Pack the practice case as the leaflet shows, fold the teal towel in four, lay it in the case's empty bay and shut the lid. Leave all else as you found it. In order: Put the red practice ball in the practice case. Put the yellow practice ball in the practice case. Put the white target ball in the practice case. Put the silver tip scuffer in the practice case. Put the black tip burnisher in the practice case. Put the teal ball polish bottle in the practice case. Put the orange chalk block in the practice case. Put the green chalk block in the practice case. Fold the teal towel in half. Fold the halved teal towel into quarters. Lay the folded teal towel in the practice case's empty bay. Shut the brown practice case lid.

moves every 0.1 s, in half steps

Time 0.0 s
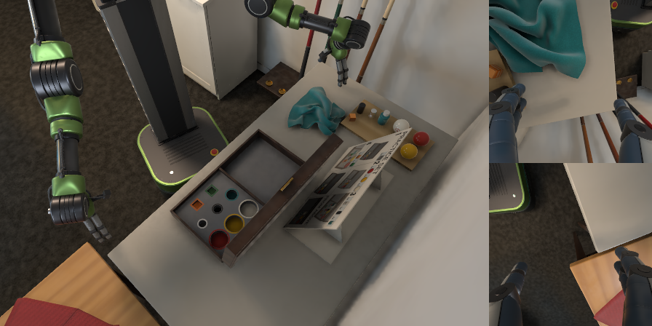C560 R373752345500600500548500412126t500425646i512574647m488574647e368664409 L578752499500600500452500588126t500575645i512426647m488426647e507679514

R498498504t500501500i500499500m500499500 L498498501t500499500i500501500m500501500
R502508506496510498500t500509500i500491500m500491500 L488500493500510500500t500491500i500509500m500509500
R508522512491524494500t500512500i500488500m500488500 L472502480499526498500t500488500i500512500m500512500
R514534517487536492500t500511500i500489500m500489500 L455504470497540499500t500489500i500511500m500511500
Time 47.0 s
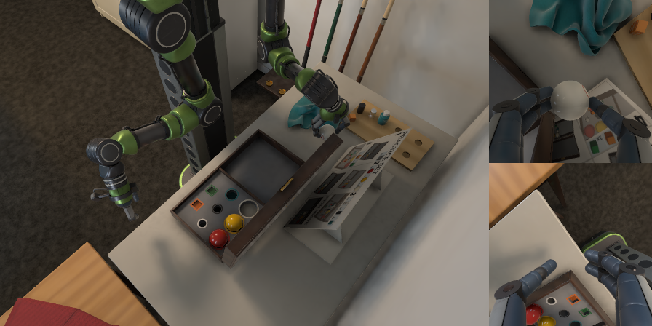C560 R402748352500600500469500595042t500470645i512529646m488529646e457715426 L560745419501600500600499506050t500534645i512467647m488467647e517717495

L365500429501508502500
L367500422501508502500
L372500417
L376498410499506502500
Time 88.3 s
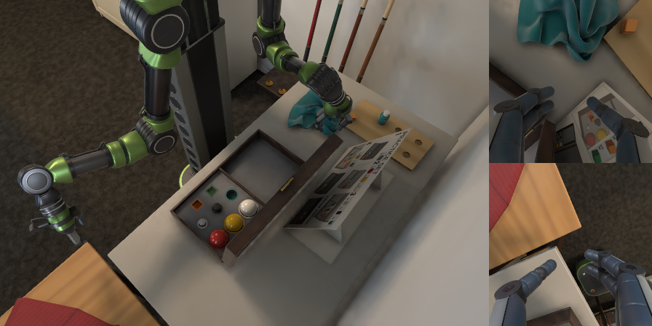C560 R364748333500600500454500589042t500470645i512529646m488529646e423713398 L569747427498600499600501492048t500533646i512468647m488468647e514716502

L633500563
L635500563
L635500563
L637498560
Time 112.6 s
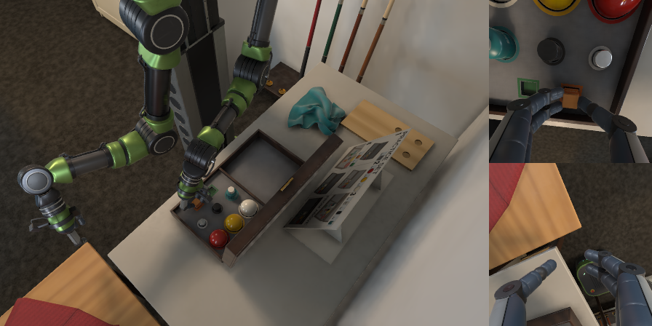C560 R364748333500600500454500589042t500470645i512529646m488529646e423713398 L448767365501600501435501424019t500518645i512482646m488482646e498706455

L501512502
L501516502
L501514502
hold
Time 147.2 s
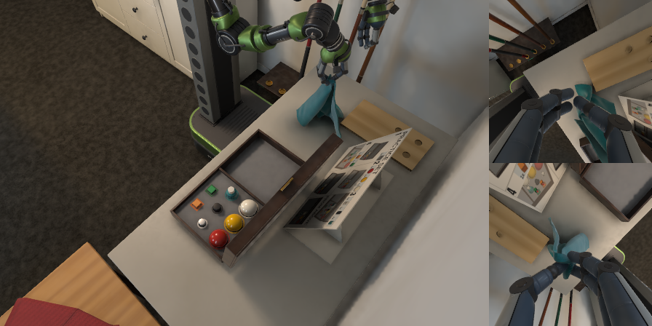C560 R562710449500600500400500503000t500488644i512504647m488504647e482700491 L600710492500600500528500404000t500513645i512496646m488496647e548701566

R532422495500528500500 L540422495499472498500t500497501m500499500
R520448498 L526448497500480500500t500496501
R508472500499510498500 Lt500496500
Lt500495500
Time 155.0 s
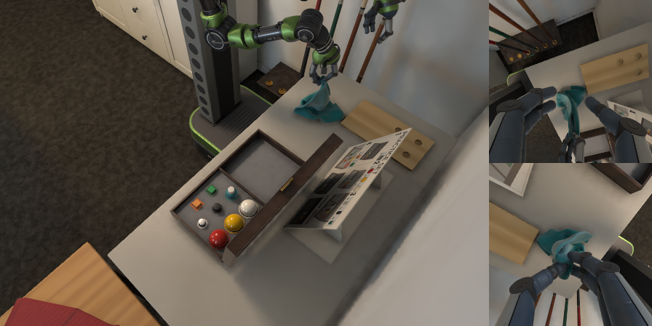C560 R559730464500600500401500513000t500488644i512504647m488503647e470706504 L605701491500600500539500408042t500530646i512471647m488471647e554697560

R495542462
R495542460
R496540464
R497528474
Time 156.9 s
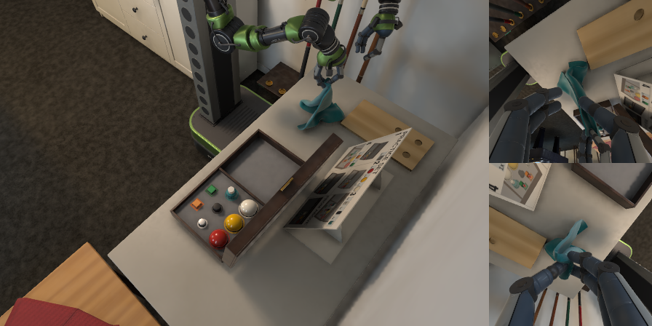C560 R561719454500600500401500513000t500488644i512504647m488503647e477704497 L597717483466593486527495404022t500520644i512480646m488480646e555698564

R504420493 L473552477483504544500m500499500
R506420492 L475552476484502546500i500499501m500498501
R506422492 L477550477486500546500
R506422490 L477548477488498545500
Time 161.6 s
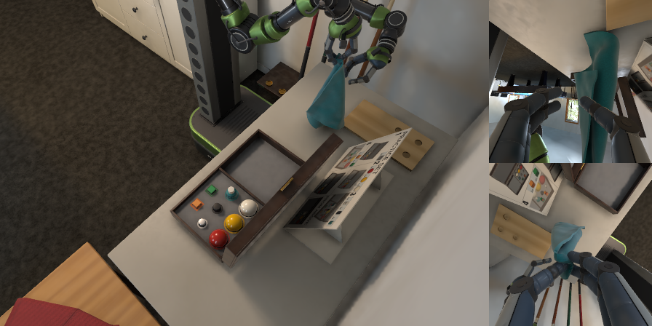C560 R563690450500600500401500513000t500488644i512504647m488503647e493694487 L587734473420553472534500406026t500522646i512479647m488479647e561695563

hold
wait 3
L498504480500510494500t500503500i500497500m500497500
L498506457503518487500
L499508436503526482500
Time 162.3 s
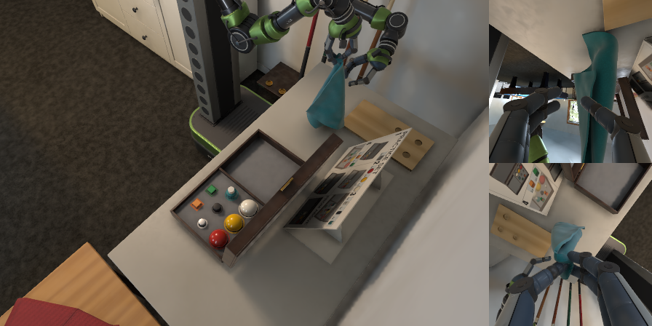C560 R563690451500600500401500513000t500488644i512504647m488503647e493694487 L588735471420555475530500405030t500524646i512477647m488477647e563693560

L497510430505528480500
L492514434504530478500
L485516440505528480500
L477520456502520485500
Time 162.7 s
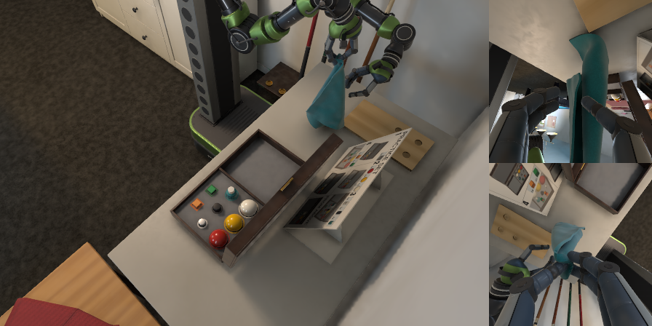C560 R564690450500600500401500513000t500488644i512504647m488503647e493694487 L587738460424564489514500401032t500525646i512476647m488476647e570681546

L472522473
L467526486
L465528495
L464528498
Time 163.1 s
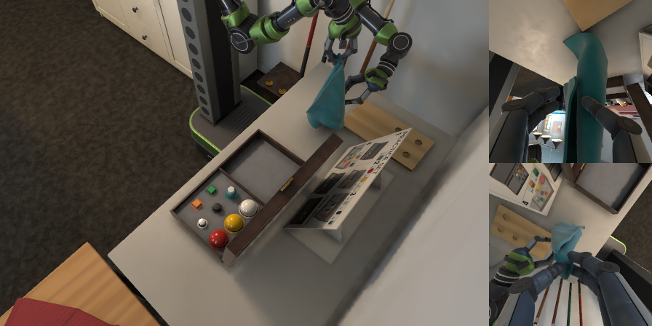C560 R563690450500600500401500513000t500488644i512504647m488503647e493694487 L583742456426567493509500400032t500525646i512476647m488476647e570677541

L463530500
L463528500
L465526500
L473518499
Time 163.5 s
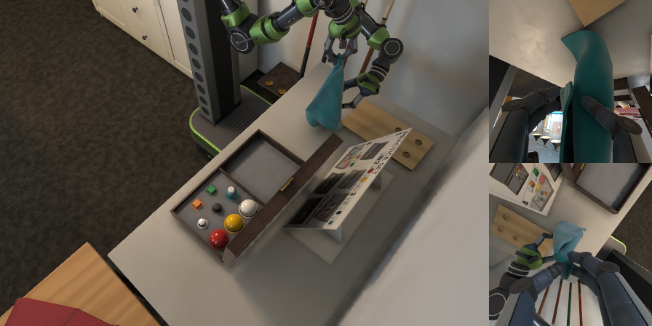C560 R563690450500600500401500513000t500488644i512504647m488503647e493694487 L577747456426567493510500400032t500525646i512476647m488476647e567679541

L484510502
hold
hold
hold
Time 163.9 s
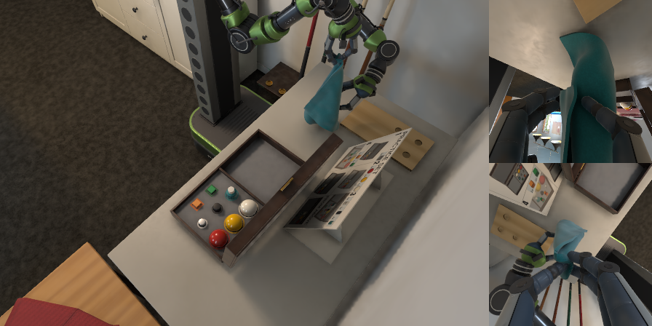C560 R563690450500600500401500513000t500488644i512504647m488503647e493694487 L575749456426567493510500400032t500525646i512476647m488476647e566680541

hold
hold
L497496503
hold
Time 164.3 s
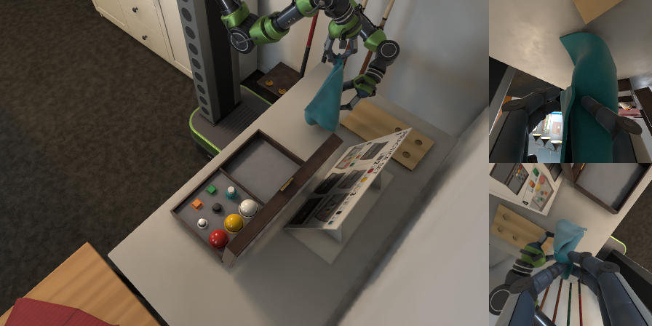C560 R563690450500600500401500513000t500488644i512504647m488503647e493694487 L576749456426567493510500400032t500525646i512476647m488476647e566680541

hold
L497496503
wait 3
L495498504t500496500i500504500m500504500
L493498504t500495500i500506500m500506500
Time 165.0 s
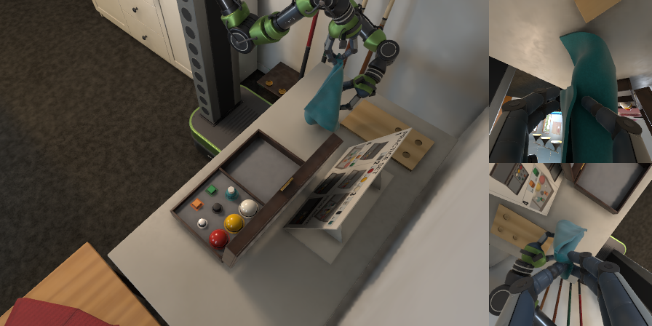C560 R563690450500600500401500513000t500488644i512504647m488503647e493694487 L575749456426567493510500400031t500524646i512477647m488476647e565680542

L491498505t500495500
L489498505t500495500i500506500m500506500
Lt500495500i500506500m500506500
Lt500495500i500506500m500506500
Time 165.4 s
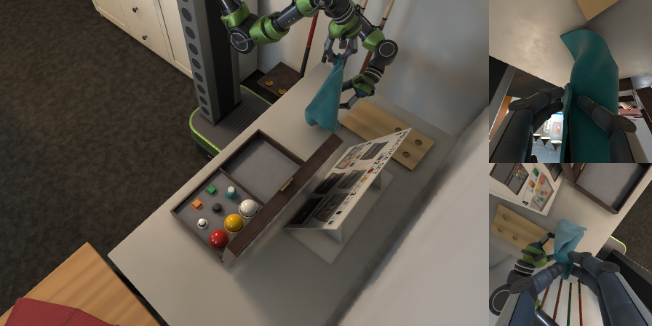C560 R563690450500600500401500513000t500488644i512504647m488503647e493694487 L574749456426567493510500400017t500518646i512484647m488483647e564682543

Lt500495500i500506500m500506500
Lt500495500i500506500m500506500
Lt500495500i500506500m500506500
Lt500495500i500506500m500506500
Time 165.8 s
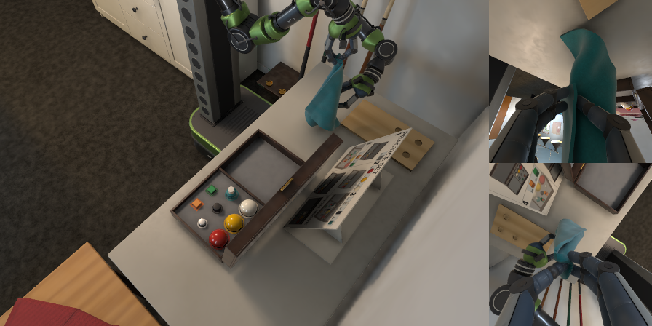C560 R563690450500600500401500513000t500488644i512504647m488503647e493694487 L574749456426567493510500400005t500512646i512491647m488490647e564682543

Lt500494500i500506500m500506500
Lt500494499i500507499m500507499
Lt500493499i500507499m500508499
Lt500490496i500509496m500509496
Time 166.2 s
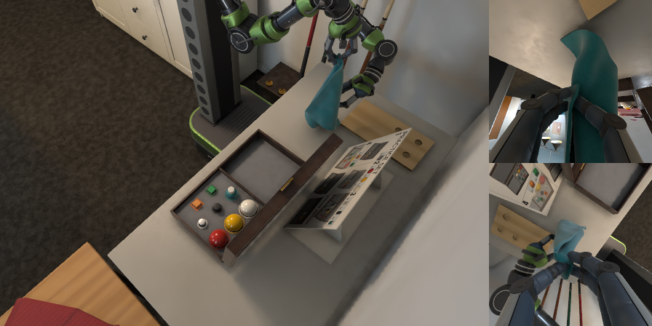C560 R563690450500600500401500513000t500488644i512504647m488503647e493694487 L574749456426567493510500400000t500510647i512494648m488493648e564682543

Lt500481490i500515492m500515492
Lt500474486i500521489m500521489
Lt500475486
Lm500520490
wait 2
R500504500 L512486521504498491500
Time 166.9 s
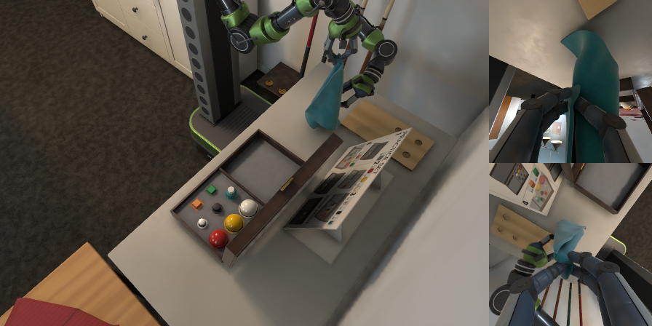C560 R563690450500600500401500513000t500488644i512504647m488503647e493694487 L574749456426567493510500400000t500509646i512494648m488495648e564682543

R500508500 L526472542505494480500
R502512499 L540460561506490471500
R502512501 L545454571508488469500
R502514501 L545448572510488468500
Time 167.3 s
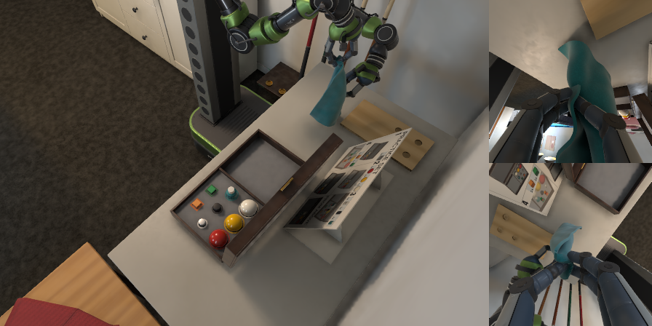C560 R564692450500600500401500513000t500488644i512504647m488503647e492694487 L581743465437577492515502401000t500509646i512494648m488495647e559691553

R502514499 L544446569510488468500
R501516498 L545442564509488466500
R501516498 L543438558509488466500
R502516499 L540432555509490466500
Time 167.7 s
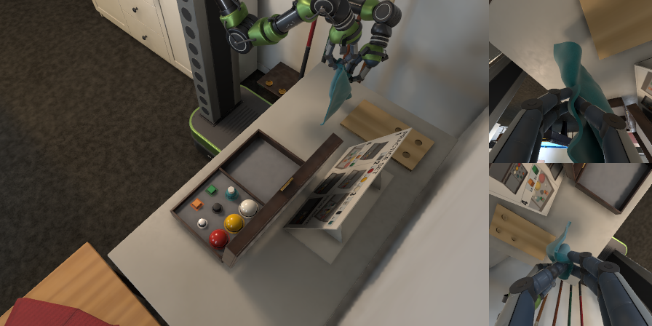C560 R565695449500600500401500513000t500488644i512504647m488503647e492695487 L589734475453588492522503403000t500509646i512494648m488495647e554697561

R502514499 L539426551509490466500
R502512499 L536422546509490466500
R502512499 L537418542509488466500
R502514499 L534418538509488466500
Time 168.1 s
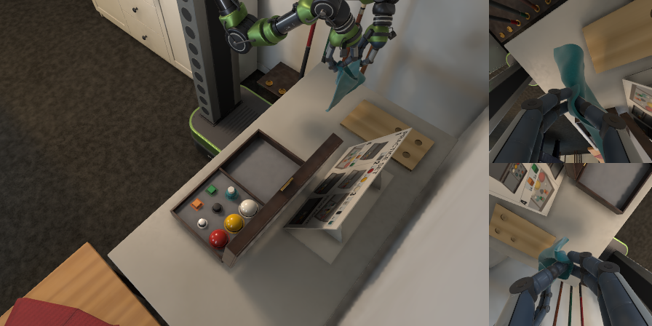C560 R565697449500600500401500513000t500488644i512504647m488503647e491695488 L595722482471596494529502404000t500509646i512494648m488495647e553699563

R502514499 L533416534509488466500
R501514498 L531416535510490468500
R501514498 L530414533510490468500
R502514499 L528420532508490471500
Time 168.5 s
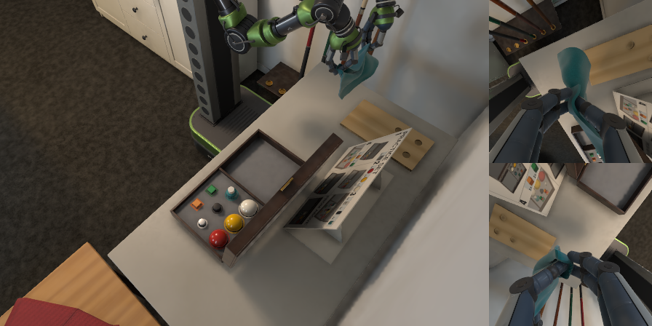C560 R566700449500600500401500513000t500488644i512504647m488503647e490696488 L601709488489599497535501406000t500509646i512494648m488495647e553698562

R502512499 L527428528507490473500
R500508500 L518450520505494480500
L510472512
hold
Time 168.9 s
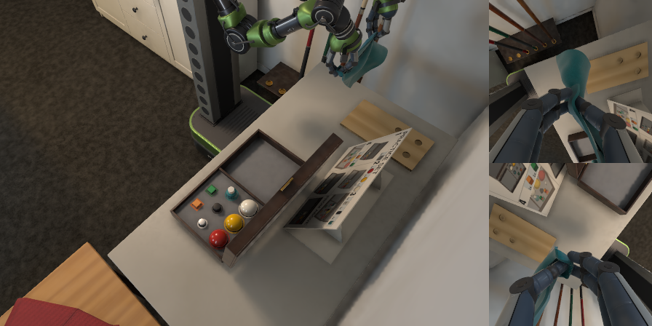C560 R566701448500600500401500513000t500488644i512504647m488503647e490696489 L604701491500600500538500408000t500509646i512494648m488495647e553697560

hold
hold
hold
hold
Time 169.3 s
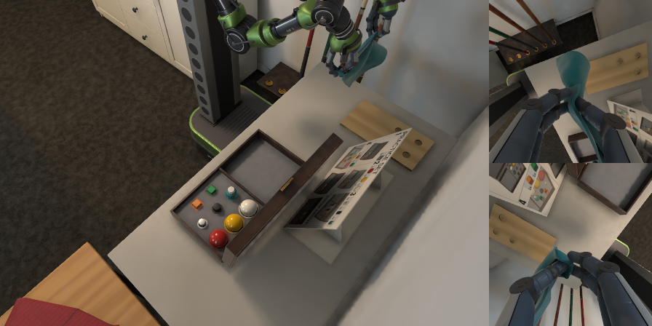C560 R566701448500600500401500513000t500488644i512504647m488503647e490696489 L605701491500600500538500408000t500509646i512495648m488495647e553697560

hold
R497500503 L498500501
hold
hold
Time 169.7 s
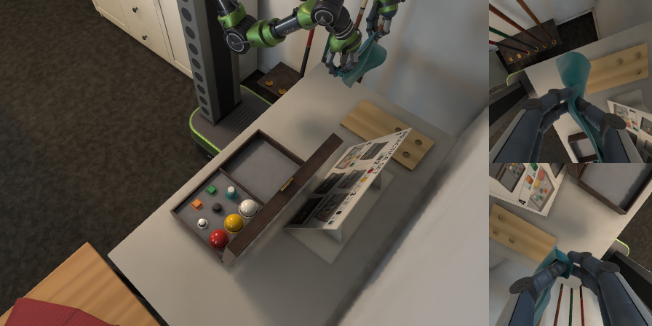C560 R566702449500600500401500513000t500488644i512504647m488503647e489696489 L605701491500600500538500408000t500509646i512495648m488495647e553697560

hold
hold
hold
hold
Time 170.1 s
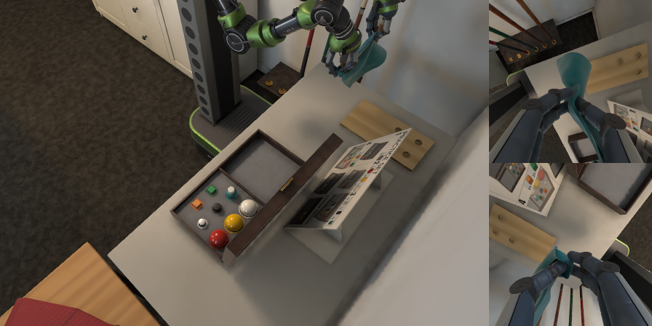C560 R566702449500600500401500513000t500488644i512504647m488503647e489696489 L605701491500600500538500408000t500509646i512495648m488495647e553697560

hold
hold
hold
hold
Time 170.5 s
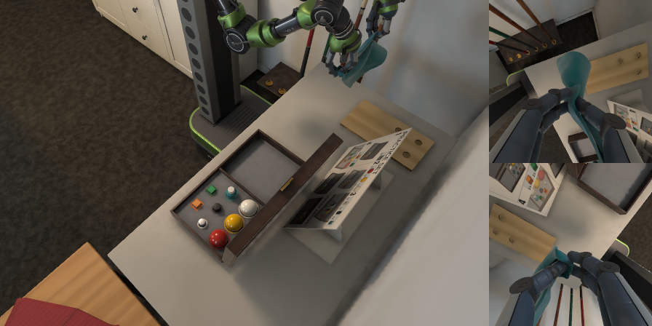C560 R566702449500600500401500513000t500488644i512504647m488503647e489696489 L605701491500600500538500408000t500509646i512495648m488495647e553697560

hold
hold
hold
R497492503 L486520494497502511500
R497486503 L475544484494506523500
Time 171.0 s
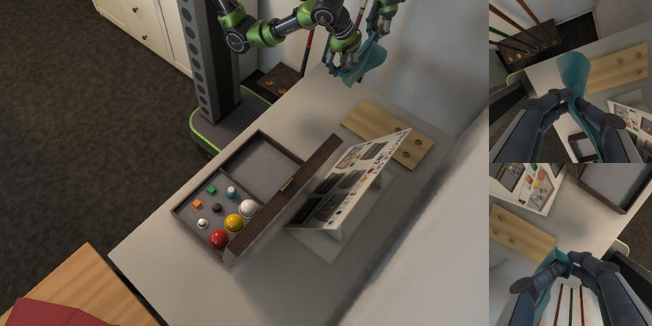C560 R566701449500600500401500513000t500488644i512504647m488503647e489696489 L604702490499600500538500408000t500509646i512494648m488495647e553697560

R495480504 L465566479490508532500
R495478504 L462574475489508536500
R495478504 L459578474488508539500
R495480504 L457578473488510539500
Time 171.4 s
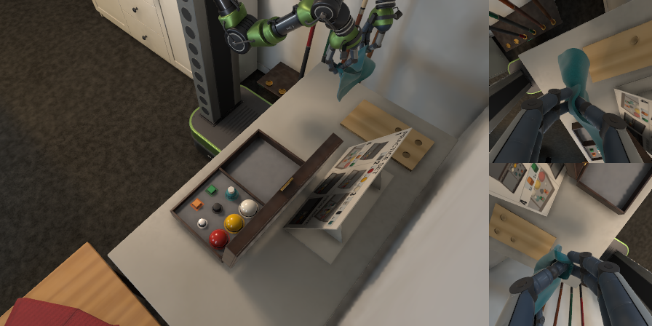C560 R565698449500600500401500513000t500488644i512504647m488503647e490696488 L598713486480598495534502406000t500509646i512494648m488495647e553699563

R495480504 L455578471488510539500
R495480504 L453574467488510539500
R493478504 L451568466488508539500
R493478504 L453562465487508537500
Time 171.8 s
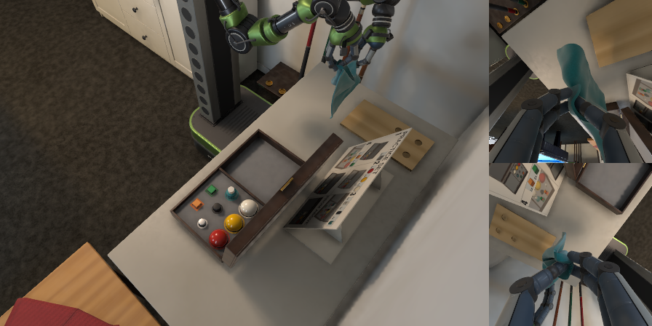C560 R565695449500600500401500513000t500488644i512504647m488503647e491695488 L591726481459591491528503404000t500509646i512494648m488495647e553699564

R493478504 L453554467488508532500
R495480504 L455548467490508530500
R495480504 L455544467490508530500
R495480504 L453542465492506529500
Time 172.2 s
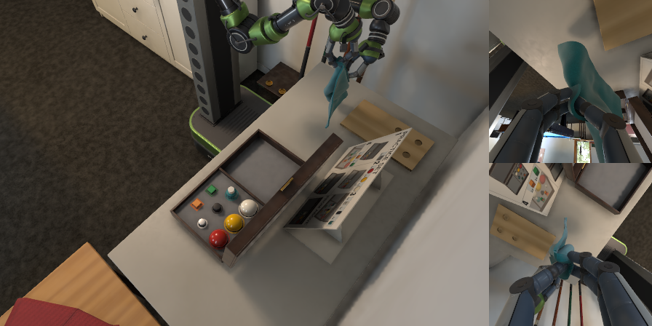C560 R564692450500600500401500513000t500488644i512504647m488503647e492694487 L583734475443582489523502403000t500509646i512494648m488495647e553698563

R495480504 L453540465492506529500
R495480504 L453538465492506529500
R493480504 L455536465491506527500
R495480505 L455532467491506526500
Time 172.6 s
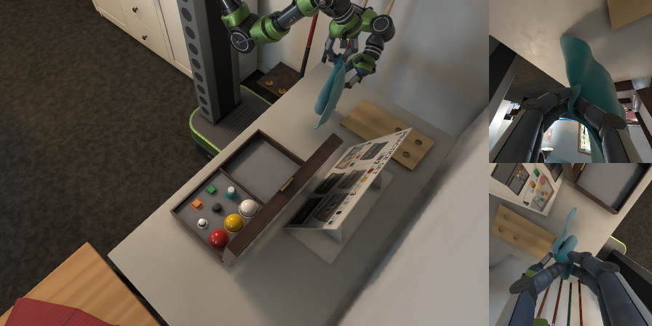C560 R564689450500600500401500513000t500488644i512504647m488503647e493693486 L575740469430570488518502402000t500509646i512494648m488495647e555696559

R495486504 L468522476493504519500
R497492503
hold
hold
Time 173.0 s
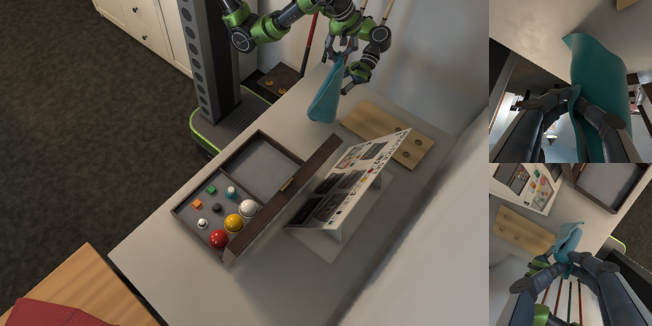C560 R563688450500600500401500513000t500488644i512504647m488503647e494693486 L571743466424564487517500401000t500509646i512494648m488495647e556695557

hold
hold
hold
Lt500476487
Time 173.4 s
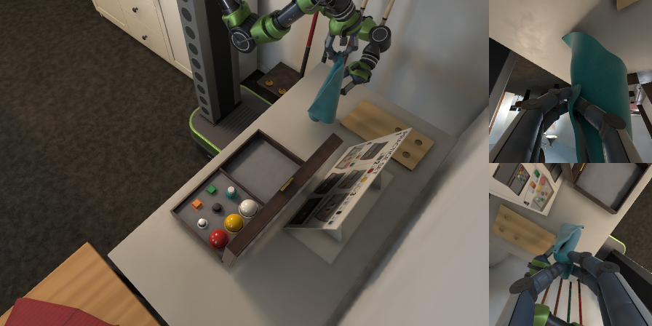C560 R563688450500600500401500513000t500488644i512504647m488503647e494693486 L571743466424564487517500401000t500509646i512494648m488495647e556695557

Lt500481490i500515492m500514493
Lt500495496i500502497m500501497
Lt500506499i500491499m500490499
Lt500509499i500489499m500488499
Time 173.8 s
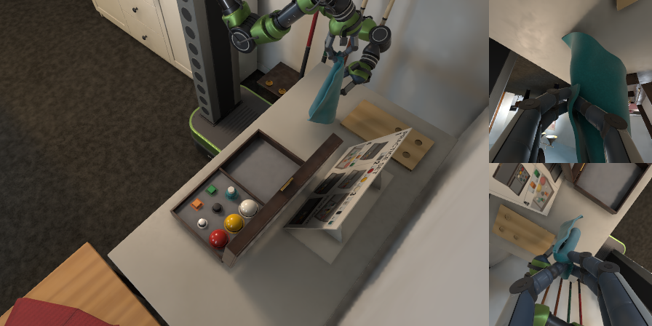C560 R563688450500600500401500513000t500488644i512504647m488503647e494693486 L571743466424564487517500401000t500510645i512492647m488493646e556695557

Lt500510501i500489500m500488500
Lt500505500i500494500m500494500
Lt500501500i500499500m500499500
hold
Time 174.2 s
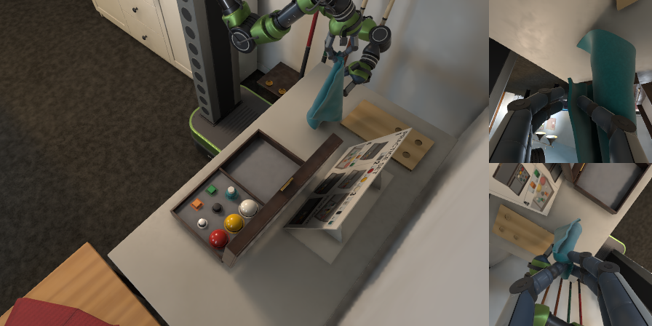C560 R563688450500600500401500513000t500488644i512504647m488503647e494693486 L571743466424564487517500401018t500518645i512483646m488483646e556695557

hold
hold
hold
hold
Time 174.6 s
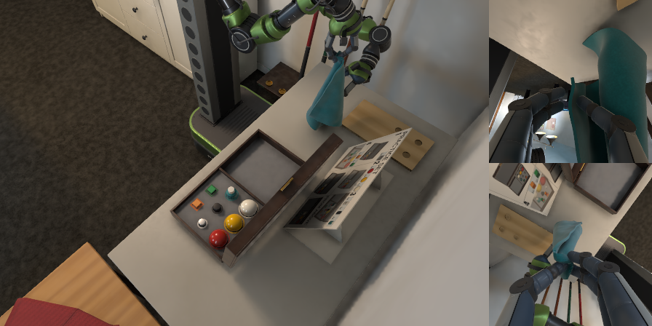C560 R563688450500600500401500513000t500488644i512504647m488503647e494693486 L571743466424564487517500401017t500518645i512484646m488484646e556695557

hold
hold
hold
hold
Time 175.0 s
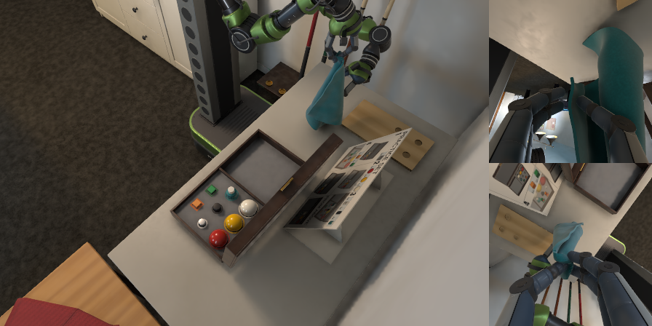C560 R563688450500600500401500513000t500488644i512504647m488503647e494693486 L571743466424564487517500401017t500518645i512484646m488484646e556695557

hold
hold
hold
hold
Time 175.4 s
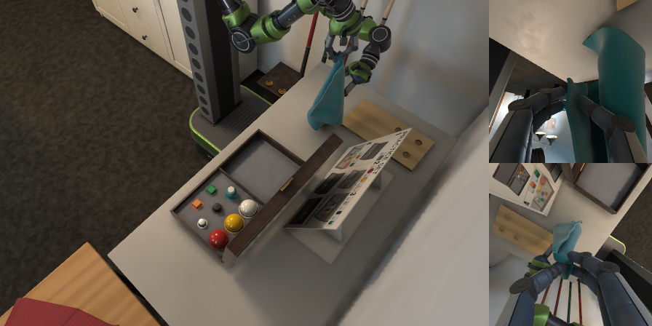C560 R563688450500600500401500513000t500488644i512504647m488503647e494693486 L571743466424564487517500401017t500518645i512484646m488484646e556695557

hold
hold
hold
hold
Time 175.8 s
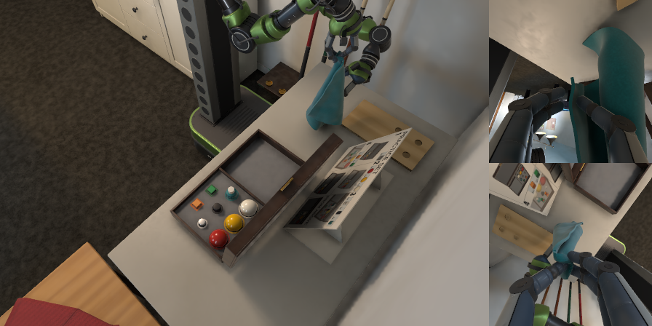C560 R563688450500600500401500513000t500488644i512504647m488503647e494693486 L571743466424564487517500401017t500518645i512484646m488484646e556695557

hold
hold
hold
hold
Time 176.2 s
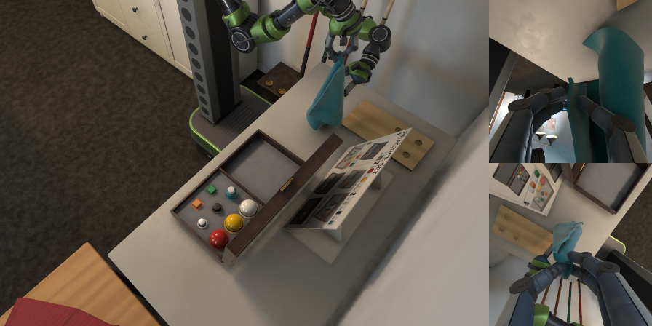C560 R563688450500600500401500513000t500488644i512504647m488503647e494693486 L571743466424564487517500401017t500518645i512484646m488484646e556695557

hold
hold
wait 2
Lt500496500i500504500m500504500
hold
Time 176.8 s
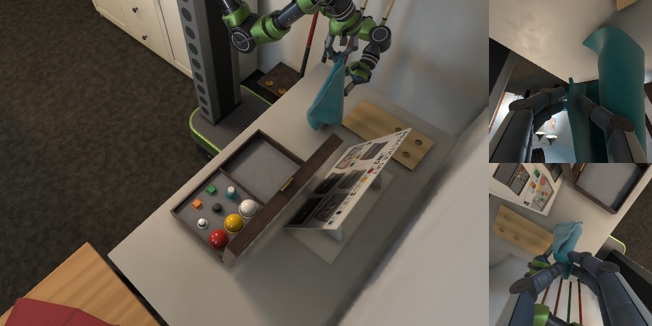C560 R563688450500600500401500513000t500488644i512504647m488503647e494693486 L571743466424564487517500401014t500516645i512485646m488485646e556695557

Lt500496500i500505500
Lt500496500i500505500m500504500
Lt500496500i500505500m500504500
Lt500496500i500505500m500504500
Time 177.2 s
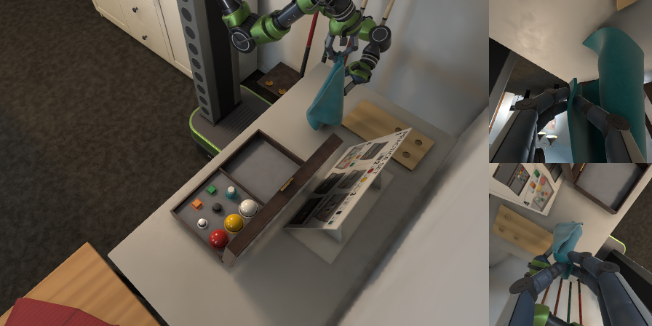C560 R563688450500600500401500513000t500488644i512504647m488503647e494693486 L571743466424564487517500401004t500511645i512491647m488490646e556695557

Lt500496500i500505500m500504500
Lt500496500i500505500m500504500
Lt500495500i500505500m500504500
Lt500495500i500506499m500505500
Lt500498499i500507499m500505500
Lm500506500
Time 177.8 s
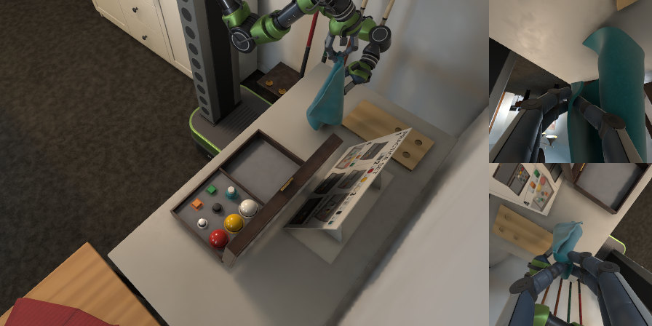C560 R563688450500600500401500513000t500488644i512504647m488503647e494693486 L571743466424564487517500401000t500510647i512494648m488494648e556695557

Lt500495498i500505498m500503499
Lt500486494i500510495m500508496
Lt500478489i500515491m500513492
Lt500475486i500519489m500517490
Li500519490
hold
Lm500516492
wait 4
R501504502 L516484518503498489500
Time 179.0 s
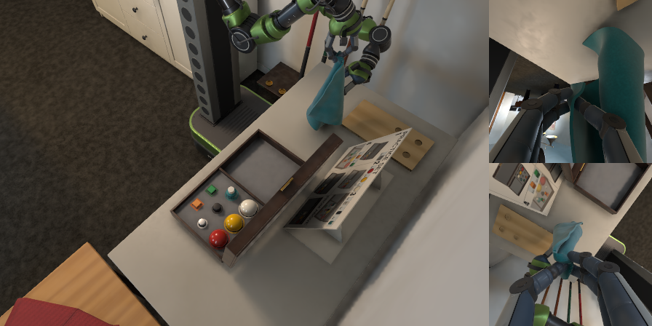C560 R563688450500600500401500513000t500488644i512504647m488503647e494693486 L572743466424564487517500401000t500508646i512495647m488496646e556695557

R500512500 L534470534506494477500
R502518499 L551456548509492466500
R502518499 L556450553511490464500
R502518499 L556446551512490461500
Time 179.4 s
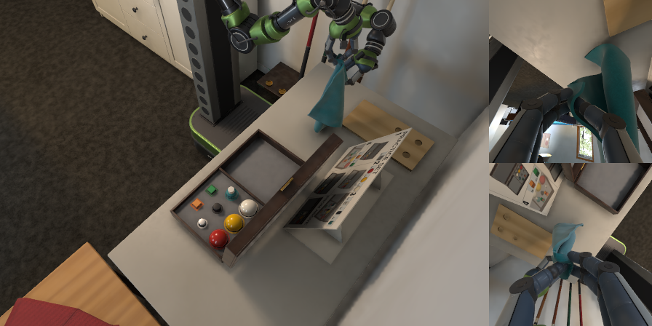C560 R564691450500600500401500513000t500488644i512504647m488503647e493693486 L580737473437577487521501402000t500508646i512495647m488496646e554698562

R504518499 L556442551512490461500
R504520499 L555438547512490461500
R504520499 L552434544512490461500t500477488
R502520499 L549428540512490461500
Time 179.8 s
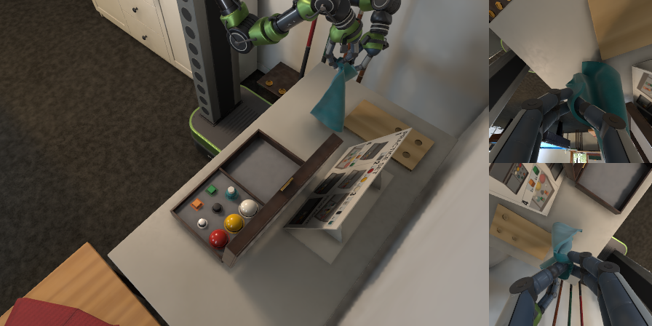C560 R565694450500600500401500513000t500488644i512504647m488503647e492694487 L589728480456589489527502404000t500508645i512495647m488496646e552700565

R502520499 L546424537511492459500
R502520499 L543420534512492461500
R502520499 L540418530512490461500
R502520499 L539416528512490461500
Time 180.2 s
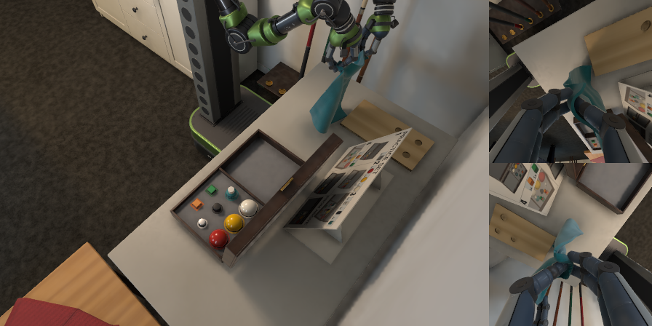C560 R565697449500600500401500513000t500488644i512504647m488503647e491695488 L597715486477597494533502406000t500507645i512495647m488496646e552699564

R502520499 L537418527512490461500
R503520497 L534422526513492463500
R502518499 L529430523512492468500
R500512500 L521450517508494477500
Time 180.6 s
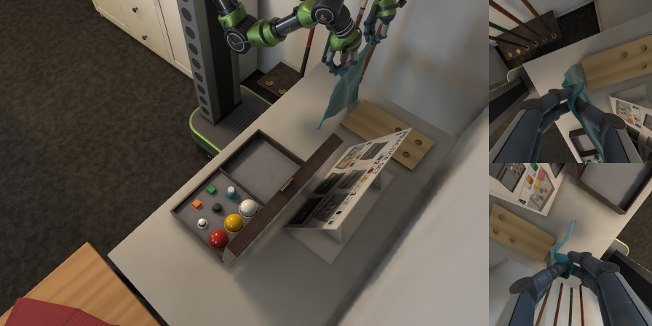C560 R566701449500600500401500513000t500488644i512504647m488503647e490696489 L603703490497600499538500407000t500507645i512495647m488496646e553698561

hold
hold
hold
hold
